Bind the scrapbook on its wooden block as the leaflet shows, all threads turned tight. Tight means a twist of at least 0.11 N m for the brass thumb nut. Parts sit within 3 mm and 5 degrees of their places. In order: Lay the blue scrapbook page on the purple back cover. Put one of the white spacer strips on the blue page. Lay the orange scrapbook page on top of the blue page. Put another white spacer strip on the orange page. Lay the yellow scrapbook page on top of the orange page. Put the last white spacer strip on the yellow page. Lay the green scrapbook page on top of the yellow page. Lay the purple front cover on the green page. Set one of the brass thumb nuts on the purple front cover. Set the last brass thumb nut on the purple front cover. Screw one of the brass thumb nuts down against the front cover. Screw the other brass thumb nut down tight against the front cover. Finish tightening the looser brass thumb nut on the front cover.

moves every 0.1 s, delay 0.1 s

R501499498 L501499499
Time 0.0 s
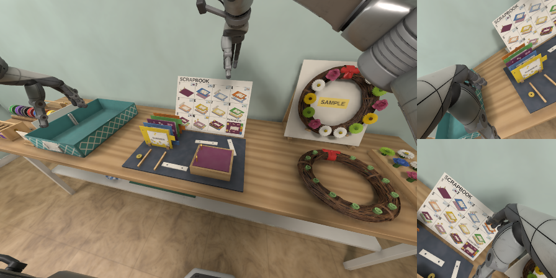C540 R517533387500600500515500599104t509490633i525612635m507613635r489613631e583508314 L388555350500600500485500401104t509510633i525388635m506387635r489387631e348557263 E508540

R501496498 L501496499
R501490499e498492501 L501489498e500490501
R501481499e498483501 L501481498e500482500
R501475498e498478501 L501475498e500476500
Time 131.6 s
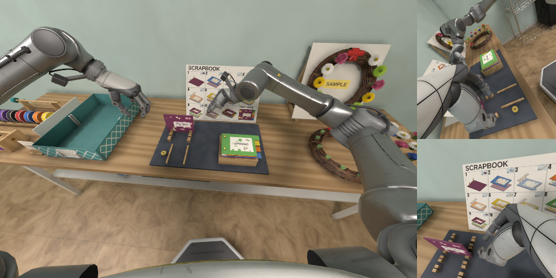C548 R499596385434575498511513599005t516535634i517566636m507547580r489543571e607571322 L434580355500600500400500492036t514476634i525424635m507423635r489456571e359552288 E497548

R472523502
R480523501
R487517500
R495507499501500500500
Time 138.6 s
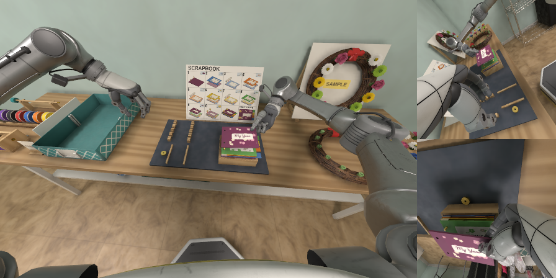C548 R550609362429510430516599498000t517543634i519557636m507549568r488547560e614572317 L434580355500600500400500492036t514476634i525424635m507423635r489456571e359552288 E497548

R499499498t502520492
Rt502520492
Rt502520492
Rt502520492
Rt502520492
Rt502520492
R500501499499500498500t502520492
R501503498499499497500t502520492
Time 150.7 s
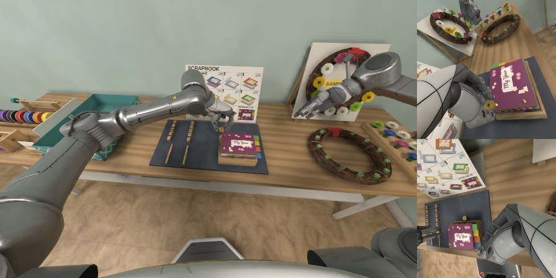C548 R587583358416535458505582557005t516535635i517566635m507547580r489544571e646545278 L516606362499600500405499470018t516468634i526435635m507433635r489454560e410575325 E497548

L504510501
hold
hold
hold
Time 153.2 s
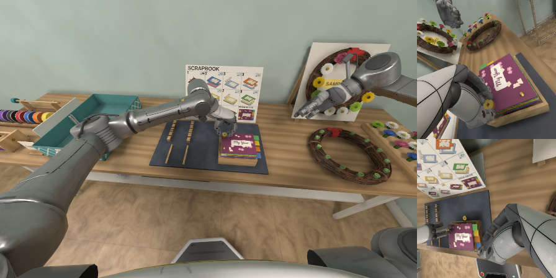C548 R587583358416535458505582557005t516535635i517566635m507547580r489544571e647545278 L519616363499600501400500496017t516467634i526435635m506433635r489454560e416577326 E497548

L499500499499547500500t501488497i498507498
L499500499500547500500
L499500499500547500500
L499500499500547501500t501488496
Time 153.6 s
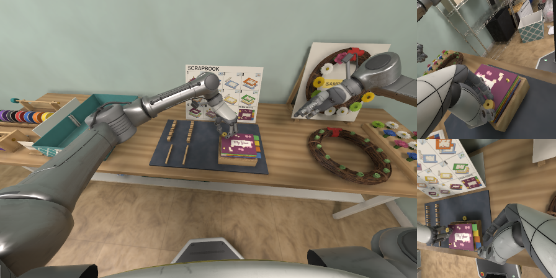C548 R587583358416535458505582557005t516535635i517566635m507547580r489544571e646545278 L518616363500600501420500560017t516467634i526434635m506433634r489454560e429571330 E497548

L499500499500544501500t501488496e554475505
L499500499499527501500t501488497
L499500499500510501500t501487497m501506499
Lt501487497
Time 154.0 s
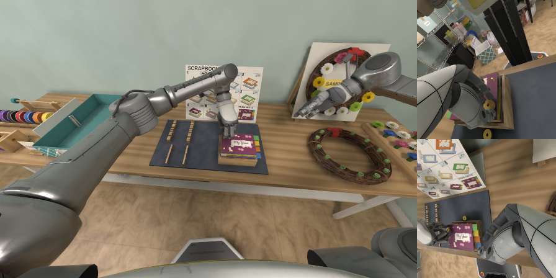C548 R587583358416535458505582557005t516535635i517566635m507547580r489544571e646545278 L518616363501600500465501594017t516467633i526435635m506434634r489454560e447563332 E497548

Lt501487496
L499499499500500500500t501487496
Lt501487496
Lt501487496m499507497
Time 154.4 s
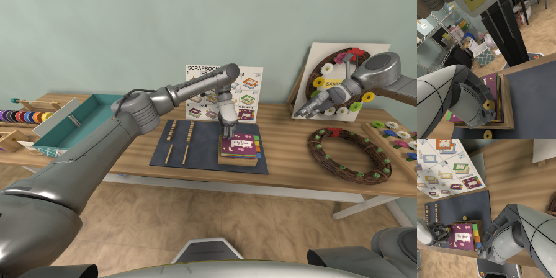C548 R587583358416535458505582557005t516535635i517566635m507547580r489544571e646545278 L519616363501600500467500594017t516467634i526435635m507433635r489454560e448563332 E497548

Lt501487497
Lt501489497i499506498m500506498
L499500498t500495499i500502499m501502499
L499500498500499501500t500500499i500499500m501500500e505494501
Lt500501500m500499500
Li500499500m500499500
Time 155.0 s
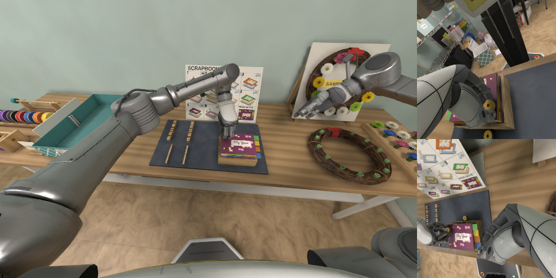C548 R587583358416535458505582557005t516535635i517566635m507547580r489544571e646545278 L519616363500600500467500594019t515468634i526434635m507433635r489454560e448562332 E497548

Li500499500m500499500
Lt500501500i500497500m500497500
Lt499506500i500493500m500492500r500501502
Lt499509500i500491500m500491500r500501506
L499499499t499506500m500494500r500501506
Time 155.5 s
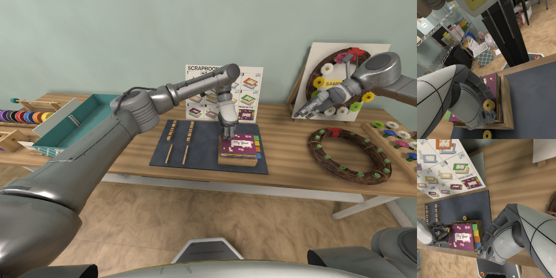C548 R587583358416535458505582557005t516535635i517566635m507547580r489544571e646545278 L518616363500600500466500594026t515471634i526430635m507429635r489454561e448562332 E497548

Lt500501500m500498500r500501506
Lr500501505
Lr500501504
L499497498
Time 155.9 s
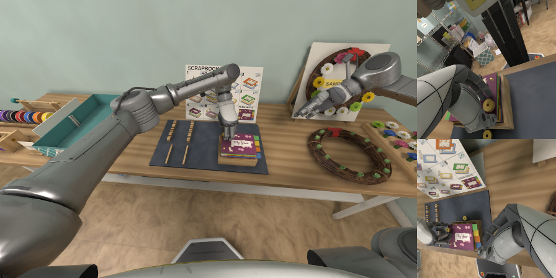C548 R587583358416535458505582557005t516535635i517566635m507547580r489544571e646545278 L518616363500600500466500594037t514476634i526423635m507423635r489456569e448562332 E497548

L499494498e504493501
L500484500500498500500e502485501
L501473501501495500500
L504478503500487500500
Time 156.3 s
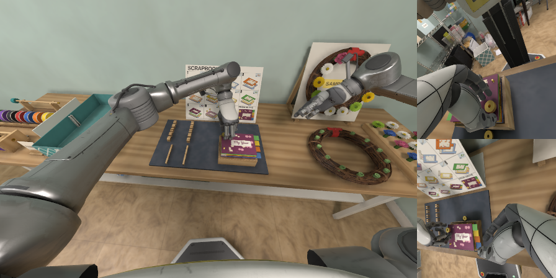C548 R587583358416535458505582557005t516535635i517566635m507547580r489544571e646545278 L519613363500600500465500594037t514476634i526423635m507423635r489456571e448558333 E497548

L508492507500477500500
L510501510500472499500
L510502510500471499500
L511501509500471499500
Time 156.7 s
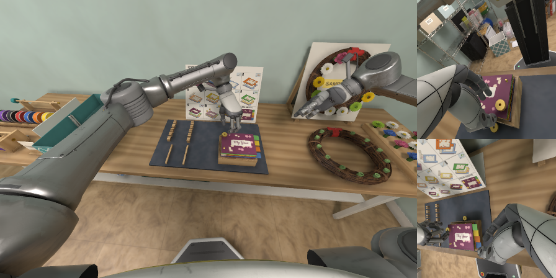C548 R587583358416535458505582557005t516535635i517566635m507547580r489544571e646545278 L522608367499600500440500580037t514476634i526423635m507423635r489456571e444557333 E497548

L511502509501471499500
L511502509501471499500
L510502510501471499500
L510506509501472499500
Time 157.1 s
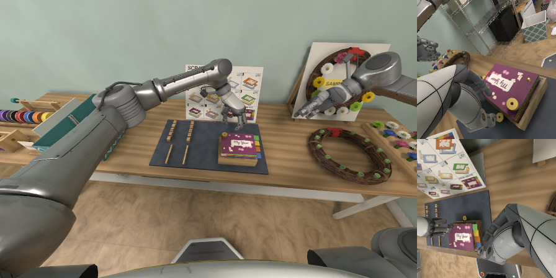C548 R587583358416535458505582557005t516535635i517566635m507547580r489544571e646545278 L527609371499600500412500547037t514476634i526423635m507423635r489456571e438558333 E497548

L510512508501473499500
L507521506500481499500
L503531502500491499500
L500532499501497500500
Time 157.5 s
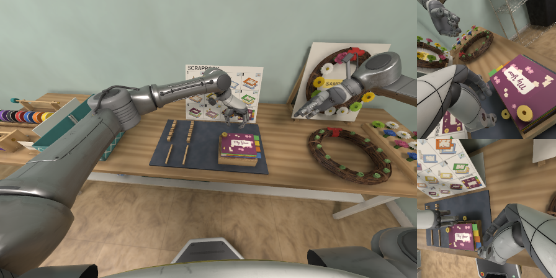C548 R587583358416535458505582557005t516535635i517566635m507547580r489544571e646545278 L532614375500600499401500513037t514476634i526423635m507423635r489456571e434561333 E497548

L499527499
L499515499
L499505498
hold
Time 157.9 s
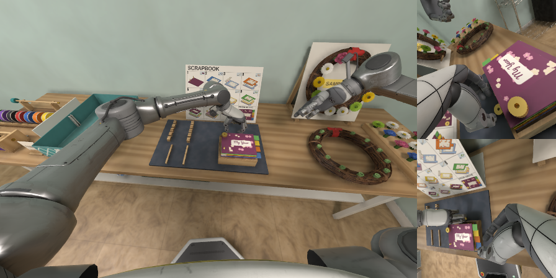C548 R587583358416535458505582557005t516535635i517566635m507547580r489544571e646545278 L532626375500600500400500510037t514476634i526423635m507423635r489456571e435568331 E497548

hold
hold
hold
L499510499
L499520499
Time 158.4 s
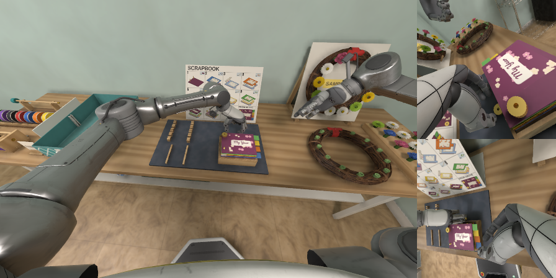C548 R587583358416535458505582557005t516535635i517566635m507547580r489544571e646545278 L532626375500600500400500510037t514476634i526423635m507423635r489456571e435568331 E497548

L499522499e506511497
L499516499e504507497
L498508499
hold
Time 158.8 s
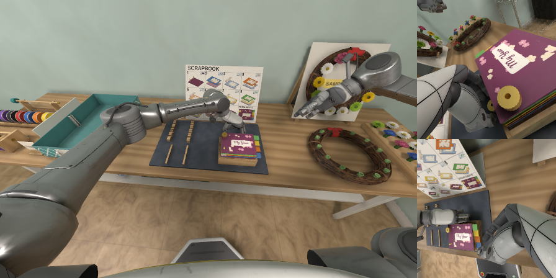C548 R587583358416535458505582557005t516535635i517566635m507547580r489544571e646545278 L532634376500600500401500510037t514476634i526423635m507423635r489456571e436572330 E497548

L499499499
hold
Lt500499500i500501500m500502500
Lt501496500i500504500m500505500
Lm500505500
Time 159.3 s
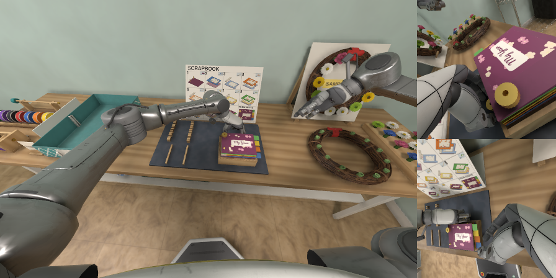C548 R587583358416535458505582557005t516535635i517566635m507547580r489544571e646545278 L532635376500600500400500510035t514475634i526424635m507424635r489456571e436573330 E497548

Lt501496500i500504500m500505500
Lt501497500i500504500m500505500
Lt500497500i500504500m500505500
Lt500497500i500504500m500505500
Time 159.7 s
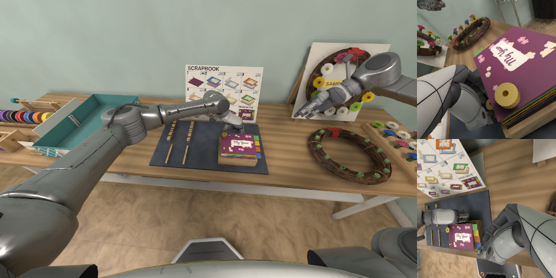C548 R587583358416535458505582557005t516535635i517566635m507547580r489544571e646545278 L532635376500600500400500510024t515470634i526429635m507431635r489456571e436573330 E497548

Lt501497500i500504500m500505500
Lt501497500i500505500m500505500
L499500498t500501500i499499500m500505500
L499501498m500505500
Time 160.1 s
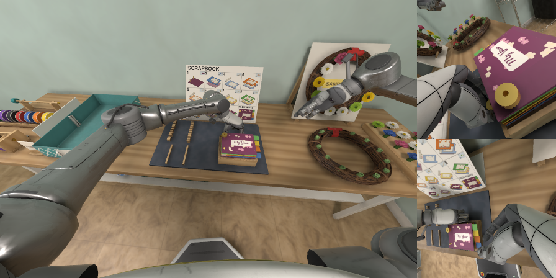C548 R587583358416535458505582557005t516535635i517566635m507547580r489544571e646545278 L532635376500600500400500510018t515469634i526432636m507437635r489456571e436573330 E497548

Lm500505500
L499501499t500496500i500502500m500501500
L499502499t501492498i500505499m500502498r500500499
Lt501488497i500507498m499504497r500500497
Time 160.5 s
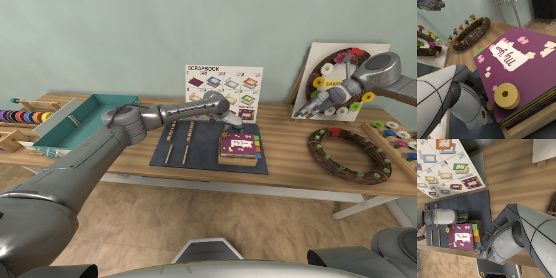C548 R587583358416535458505582557005t516535635i517566635m507547580r489544571e646545278 L532635376500600500401500510018t515469634i525431636m507440636r489456571e436573330 E497548

Lt501488497
L498501499t500490498r500500497
L498501498500500500500t500491498m500501500r500500497
Lt500491498i498508499r500500497
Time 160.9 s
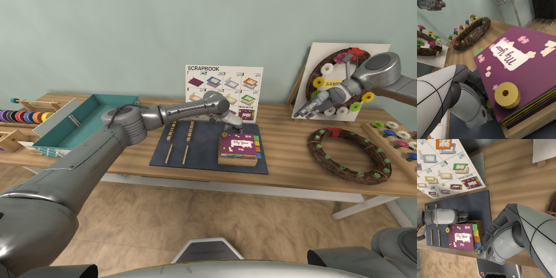C548 R587583358416535458505582557005t516535635i517566635m507547580r489544571e646545278 L532636376500600500400500510012t516466634i526431635m506443633r489456567e436573330 E497548

Lt500491497i498508498r500500497
Lt500491497r500499497
L499498499500500500500t500491497r500499497
L499494500t500491498i499509498r500499497
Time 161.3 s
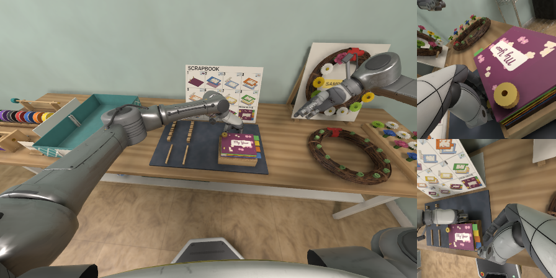C548 R587583358416535458505582557005t516535635i517566635m507547580r489544571e646545278 L532635376500600500400500510012t516466633i525431636m506443634r489456563e436573330 E497548

L499489502t500491498i499510498r500499498
L499483504t500491498i499510497m500500501
L499476505t500490498i498510497r499498499
L499467503t500490497
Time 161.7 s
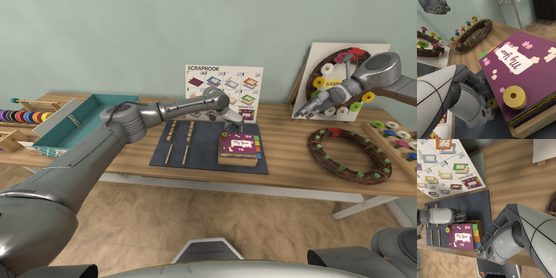C548 R587583358416535458505582557005t516535635i517566635m507547580r489544571e646545278 L532630377500600500400500510012t516466634i526432636m506443634r489455561e436571331 E497548

L498461498500499500500t500489497
L492462484500495500500t500489497e480477503
L486466470500490500500t499490497i499510497e465479500
L479474457500487500500t499490497e455486495
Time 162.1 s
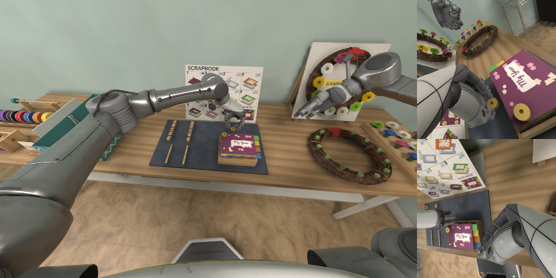C548 R587583358416535458505582557005t516535635i517566635m507547580r489544571e646545277 L530615374500600500400500505012t516466634i525432636m506443635r488453560e431563332 E497548

L475481449500484500500t499490497e453493491
L475486448499484500500t499490497
L478489452499485500500t499490497
L485500468499490500500t499490497
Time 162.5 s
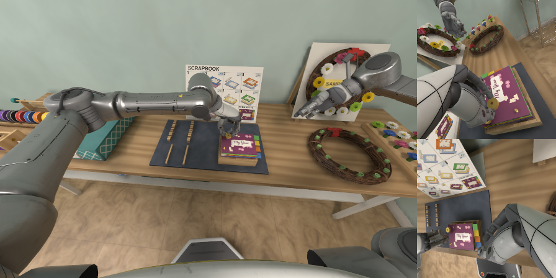C548 R587583358416535458505582557005t516535635i517566635m507547580r489544571e647545278 L520607354500600501402500482012t516466634i526432636m506443635r488453560e411558329 E497548

L492510484499495500500t499490497
L497510494t499490497m501499500
Lt499490497
Lt499490497
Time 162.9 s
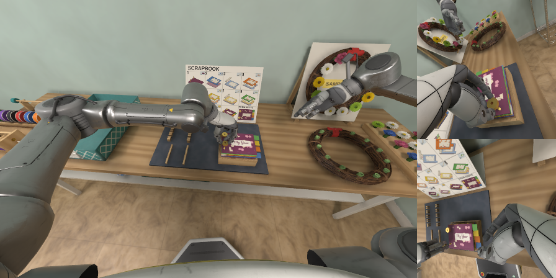C548 R587583358416535458505582557005t516535635i517566635m507547580r489544571e647545278 L517610347500600500403500474013t516466634i526432636m507443635r488453560e405562326 E497548

Lt499490497
L499499499t499490497
Lt499490497
Lt499490497
L499501499t499490497i498511496
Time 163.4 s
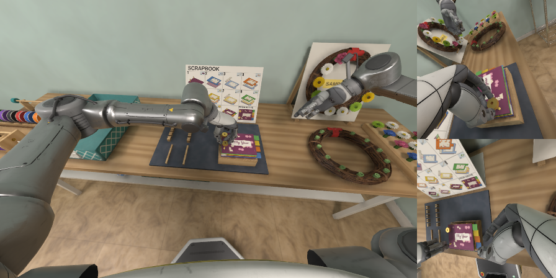C548 R587583358416535458505582557005t516535635i517566635m507547580r489544571e647545278 L517610347500600500403500475013t516466634i526432636m507442634r488453560e405562326 E497548

L499503499t499490497
L499504499t499490497
L499504499t499489497i498510497
L499504499t499489497
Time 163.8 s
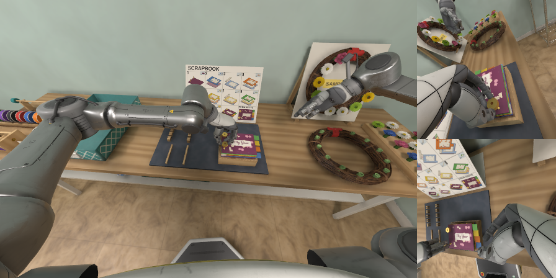C548 R587583358416535458505582557005t516535635i517566635m507547580r489544571e647545278 L517611347500600500403500475013t516467634i526433635m507443634r488453560e405562326 E497548

L499504499t499489497
L499504499t499489497
L499504499t499489497
L499504499t499489497
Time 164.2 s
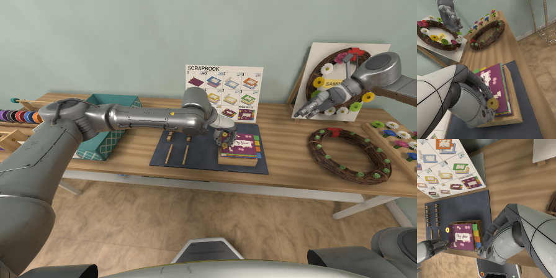C548 R587583358416535458505582557005t516535635i517566635m507547580r489544571e647545278 L517613347500600500403500475013t516466634i526433636m507442634r488453560e405564326 E497548

L499504499t499489497
L499504499t499489497
L499503499t499489497
Lt499489497
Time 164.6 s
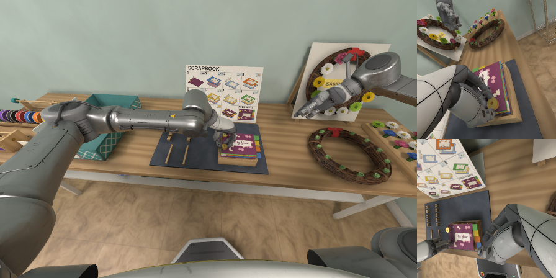C548 R587583358416535458505582557005t516535635i517566635m507547580r489544571e647545278 L517616348500600500403500475013t516466634i526432636m507442635r488453560e405565326 E497548

L499500499t499489497
Lt499489497
Lt499489497
L499500499500501500500t499488496i498511496m500501500
L500500499500506500500t499487496
L500500499500513500500t499486496i498512496
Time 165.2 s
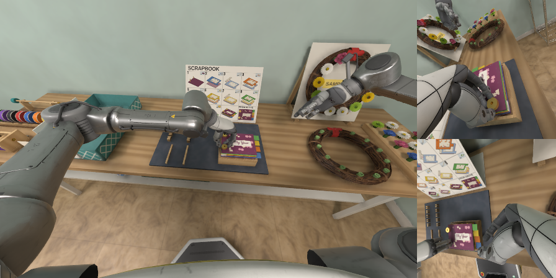C548 R587583358416535458505582557005t516535635i517566635m507547580r489544571e647545278 L517616348500600500403500476013t516466634i526433635m507443635r488453560e405566326 E497548

L501500499500527500500t499486496
L501500499500539501500t499486496
L502500498500545500500t499487496
L502500498500547500500t499487496
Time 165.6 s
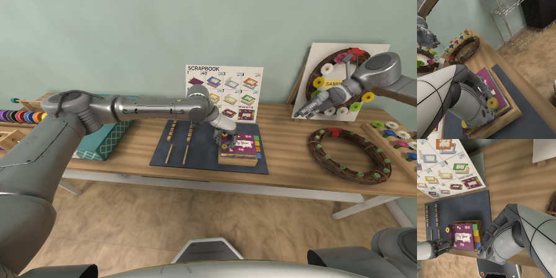C548 R587583358416535458505582557005t516535635i517566635m507547580r489544571e647545278 L518616348499600501402499520012t516466634i526432635m507443635r488453560e409559328 E497548

L502500497499547500500t499487496
L501500496499547500500t499487496
L501500496500547501500t499487496
L501499496500544501500t499487496
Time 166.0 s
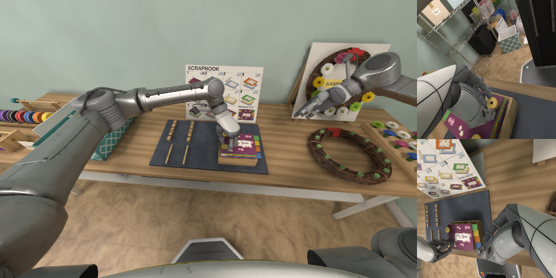C548 R587583358416535458505582557005t516535635i517566635m507547580r489544571e646545278 L519616347501600500438501578012t516466634i526433635m507443635r488453560e424560332 E497548

L500499497500527501500t499487496
L499500498500510501500t499487496
Lt499487496
Lt499487496
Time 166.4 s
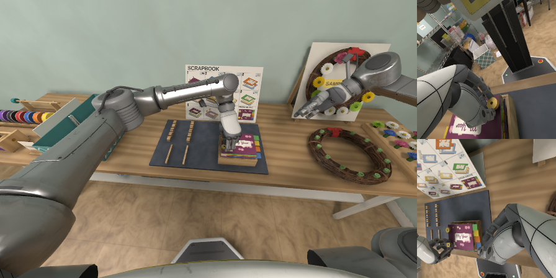C548 R587583358416535458505582557005t516535635i517566635m507547580r489544571e646545278 L519616346500600500467500594012t516466634i526433635m507443635r488453560e436561333 E497548

Lt499490497i498509497
Lt500497499i499503499
Lt500501500i500499500m500499500
hold
Lt500501500i500499500m500498500
Lt500501500m500498500
Lt500503500i500497500m500496500
Lt499505500i500495500m500491500r500501503
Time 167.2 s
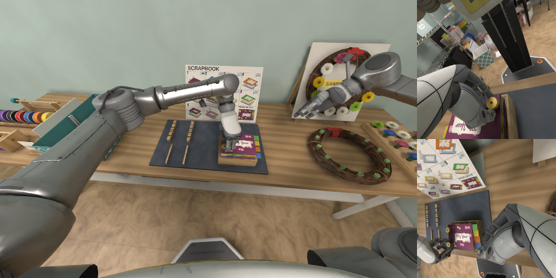C548 R587583358416535458505582557005t516535635i517566635m507547580r489544571e646545278 L519616346500600500466500594016t516468634i526430636m507441635r488453560e437561333 E497548

Lm500488501r501503507
Li500499500m500490501r501503507
Lt500499501i500501500r500502507
hold
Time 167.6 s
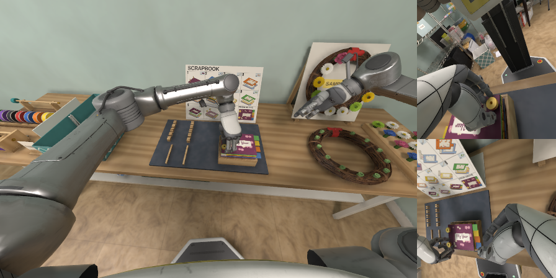C548 R587583358416535458505582557005t516535635i517566635m507547580r489544571e646545278 L519616346500600500466500594029t515473634i526426636m507430635r489456566e437561333 E497548

Lt500498500r500500503
L497499498
L496499498500498500500
L494497498500490500500
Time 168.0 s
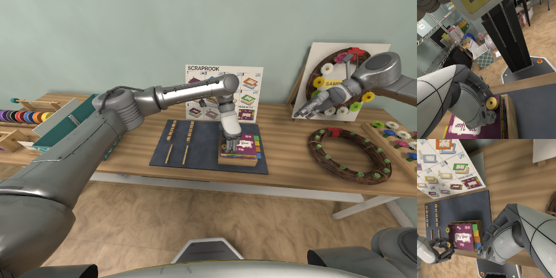C548 R587583358416535458505582557005t516535635i517566635m507547580r489544571e646545278 L519616346500600500466500594027t515471634i526427635m507428635r489456571e436561333 E497548

L493495498500480500500e476498498
L495494498501464499500e462496496
L497494498501451499500e454496493
L498495498500446499500e452493490
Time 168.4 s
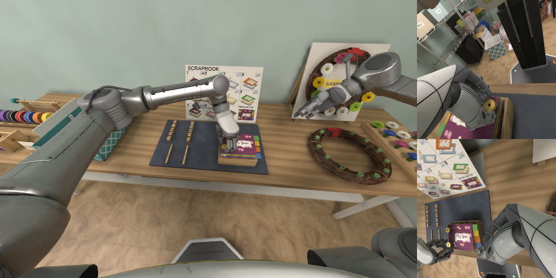C548 R587583358416535458505582557005t516535635i517566635m507547580r489544571e646545278 L517615345499600501439499579027t515471634i526427635m507428635r489456571e425560332 E497548

L499495499500447499500e460491490
L500496499500448499500e467495490
L500498498501450498500e476513490
L500499497501449498500
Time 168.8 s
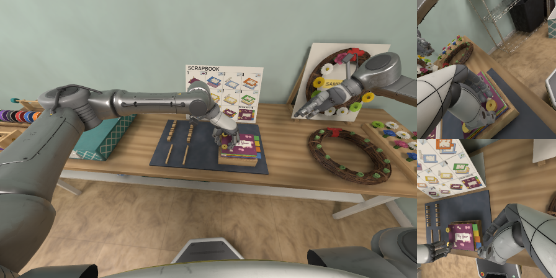C548 R587583358416535458505582557005t516535635i517566635m507547580r489544571e647545278 L517613346498600500401498513027t515471634i526427635m507428635r489456571e409556328 E497548

L500499498501446499500
L500499499501443499500
L501499499501442499500
L501499499501442500500
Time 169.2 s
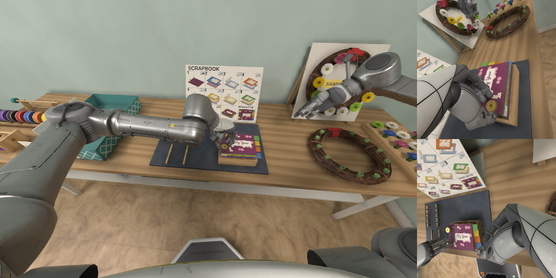C548 R587583358416535458505582557005t516535635i517566635m507547580r489544571e647545278 L517613345499600499421499439027t515471634i526427635m507428635r489456571e408568326 E497548

L501500499501442501500
L500501499501443501500e555498511
L500503499501443501500e553464517
L499505500501442502500e556449516
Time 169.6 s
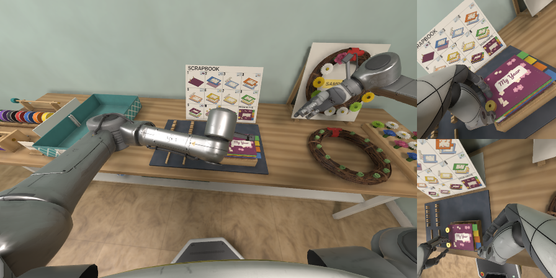C548 R587583358416535458505582557005t516535635i517566635m507547580r489544571e646545278 L517614345501600498494498400027t515471634i526427635m507428635r489456571e427576329 E497548

L499505500501442502500e556450510
L499502499501455502500e542459505
L499499499501478502500
L498498499500494501500
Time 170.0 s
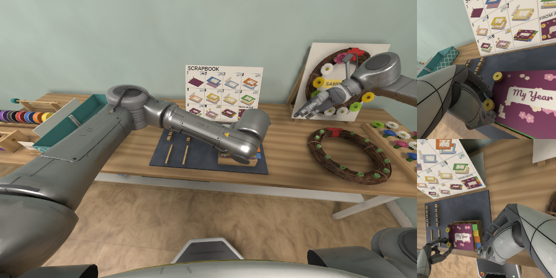C548 R587583358416535458505582557005t516535635i517566635m507547580r489544571e646545278 L517616345501600500566500425027t515471634i526427635m507428635r489456571e446556333 E497548

hold
hold
L500500500t500497500i499504500m500504500e503494500
L499501500500501500500t501496500i500505500m500505500e503491500
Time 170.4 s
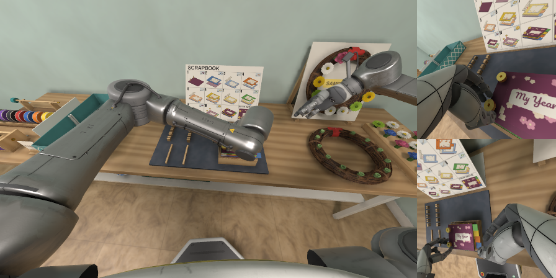C548 R587582358416535458505582557005t516535635i517566635m507547580r489544571e646545278 L517615345500600500570500429027t515471634i526427635m507428635r489456571e448555333 E497548

L499500500500502500500i500506500m500505500e502488501
L498499499500503500500t500501500i500506500m500506500e502486501
L498499499500508500500i500506500m500503500e499482501
L499499499500516500500i500506500m500500499e497471500
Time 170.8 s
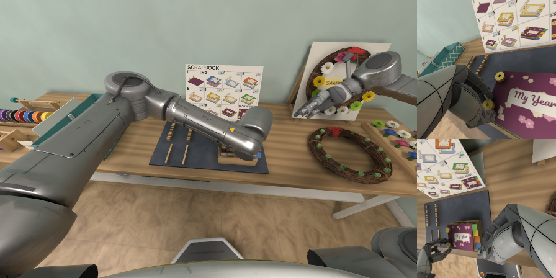C548 R587582358416535458505582557005t516535635i517566635m507547580r489544571e646544278 L517615346500600500568500427020t515469634i526433636m507433636r489456571e448549334 E497548

L499499498500532500500t501491498i499502499m500503498e488461499
L499499498500547500500t502483496i498505497m499506497r500500497
L499499498500554500500t502482495i498505497m499508497e458484498
L498499499499555499500t502483495i499508497m499508497r500500497
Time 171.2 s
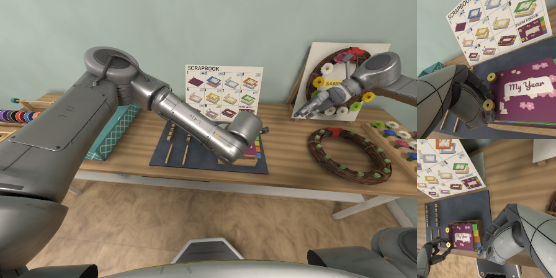C548 R587583358416535458505582557005t516535635i517566635m507547580r489544571e646545278 L517616346499600500530501405018t515469634i526435636m507434635r489456570e441537334 E497548

L498499499499556499500t501482495i499510497m500509497r500500497e447493494
L498499499500556499500t501481494r500500497
L499499498500555499500t501481494r500500497e461488490
L499499498499555499500t501481494m500509496r500499497
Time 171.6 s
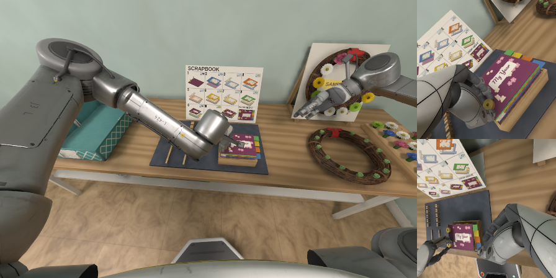C548 R587583358416535458505582557005t516535635i517566635m507547580r489544571e647545278 L517617346499600500450500413017t516468634i526435635m507435635r489456566e422533331 E497548

L499500498499555499500t501481494r500499497
L499501498499553499500t501481494r500499497e530443492
L500501499499550499500t501481494r500499498
L500499501500547499500t501481494r500499498e584442487
